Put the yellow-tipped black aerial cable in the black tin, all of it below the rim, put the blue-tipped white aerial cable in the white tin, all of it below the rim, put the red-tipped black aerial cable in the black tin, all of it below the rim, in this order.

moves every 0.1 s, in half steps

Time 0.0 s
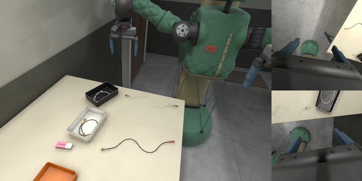C539 R486589436500600500401500517110e465527561 L602572345500600500401500517110e724534374

R503496501500500500487 L503498501
R491502493
R474512475500496500465
R453524457500494500500
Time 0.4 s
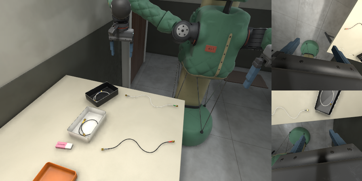C539 R482591432500600500401500515075e463529558 L602572345500600500401500517110e724534374

R436534440500492500470
R427538432498490501500
R427540431499490503467e462552422 L503496503
R428538434499490503500e467550425
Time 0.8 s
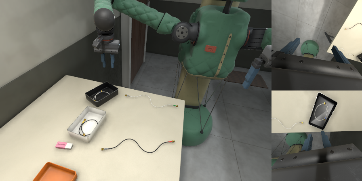C539 R466601417500600501400500508022e455538546 L602572345500600500401500517110e724534374

R434538439499490503500
R440544445498492501495e472560433
R446558449498494501500e476552438
R459566462
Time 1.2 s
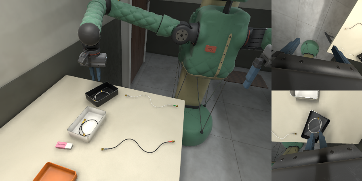C539 R454610407501600500400501503016e450549533 L602572345500600500401500517110e725534374

R478560480
R497542499
R503520503
L503496503
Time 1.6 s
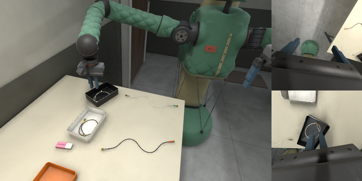C539 R451621404500600500400500503016e448553531 L602572345500600500401500517110e725534374

hold
hold
R499516509
R495534515
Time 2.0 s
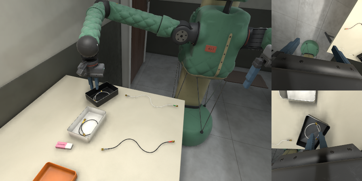C539 R451624404500600500400500503016e448554531 L602572345500600500401500517110e725534374

R493538517
R496532514500498500500
R500540511
R501546508
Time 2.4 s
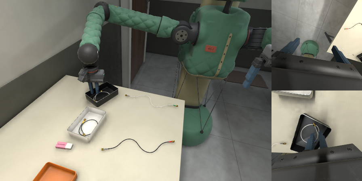C539 R450633406500600500400500502016e447559532 L602572345500600500401500517110e725534374

R497540510
R493526511
R495514510
R501508508
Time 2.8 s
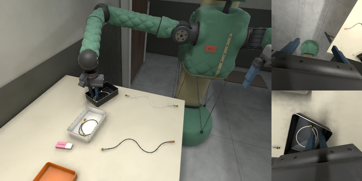C539 R449639407500600500400500502016e447561532 L602572345500600500401500517110e725534374

R502502506
hold
R501498504500500500484
hold
hold
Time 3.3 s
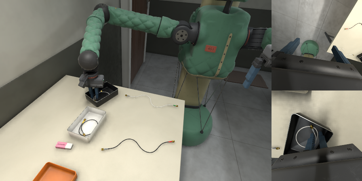C539 R449640407500600500400500502016e447562532 L602572345500600500401500517110e725534374

hold
R504494505
R504470505
R502444506
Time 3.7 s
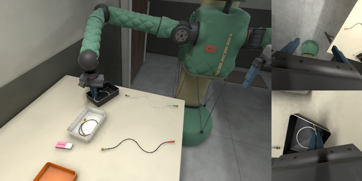C539 R449638407500600500400500502002e447561532 L602572345500600500401500517110e725534374

R502434506e504476494
R504446505
R503466503
hold
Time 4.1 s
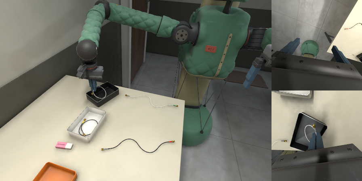C539 R449627407500600500400500502002e448556533 L602572345500600500401500517110e725534374

R500498506
hold
hold
hold
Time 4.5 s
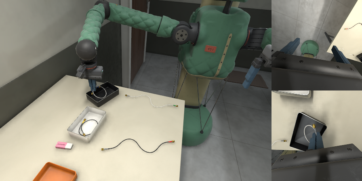C539 R449627407500600500400500502002e448556533 L602572345500600500401500517110e725534374

hold
R504496505
R505494507
hold
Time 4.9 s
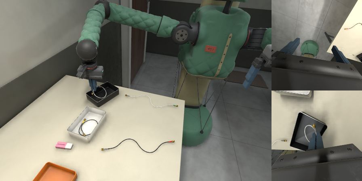C539 R449627408500600500400500502002e448556534 L602572345500600500401500517110e725534374

hold
hold
hold
hold
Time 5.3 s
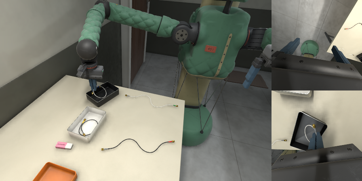C539 R449627408500600500400500502002e448556534 L602572345500600500401500517110e725534374

hold
hold
hold
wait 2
R502470506
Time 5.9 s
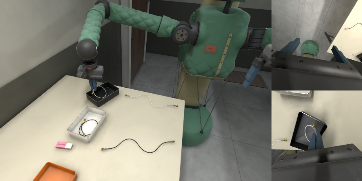C539 R449627408500600500400500502002e448556534 L602572345500600500401500517110e725534374

R502444506
R503416503
R497406499
R475418483500496500500e508456469
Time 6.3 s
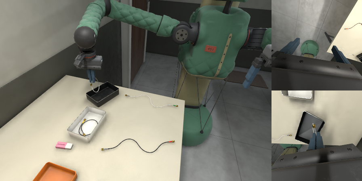C539 R449612407500600500400500502002e449550534 L602572345500600500401500517110e725534374

R447442466500490500500e511446447
R430468453500488500500e515436429
R424490446498486501500e514446421
R433516454499488503500e507472425
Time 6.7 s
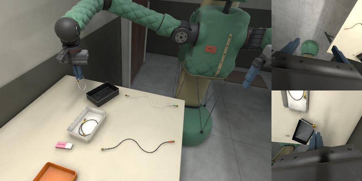C539 R435604398501600501400501494002e452539523 L602572345500600500401500517110e724534374

R447540466499490503500
R471560483
R490572495
R490566495498502501500
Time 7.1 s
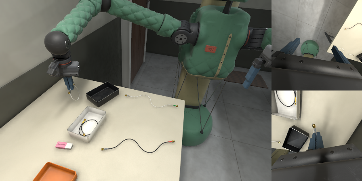C539 R427617392500600500401500489002e451541516 L602572345500600500401500517110e725534374

R479556488498506501500
R471546483498510501500
R469540484500510500500
R473538489
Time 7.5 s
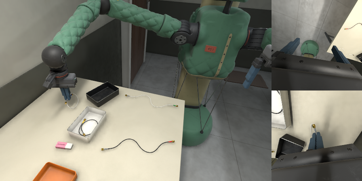C539 R422628389500600500400500494002e451543509 L602572345500600500401500517110e725534374

R483538493499502503500
R489538500
R492534503
R497520503
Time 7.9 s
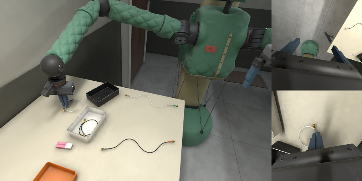C539 R417638387500600500400500496002e450546506 L602572345500600500401500517110e725534374

R501506502500500500512
hold
hold
hold
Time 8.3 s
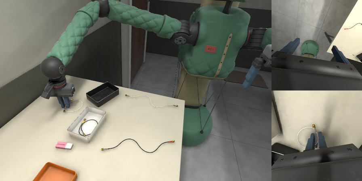C539 R417639387500600500400500496014e450546505 L602572345500600500401500517110e725534374

hold
hold
R503468503
R503436503
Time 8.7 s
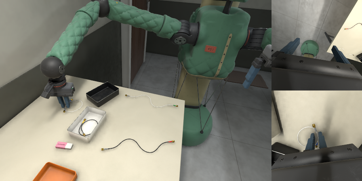C539 R417639387500600500400500496014e450546506 L602572345500600500401500517110e725534374

R504410501
R512402492500498500500e516460479
R535426462500490500500
R561460432500480500503
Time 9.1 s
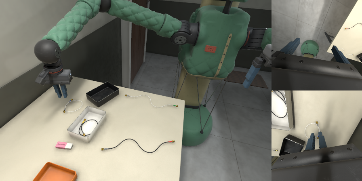C539 R421619383500600499400500493014e453538504 L602572346500600500401500517110e725534374

R576490416502474499500
R579502411500472500500 L502498499
R577506411498470501500
R573508419498472501500
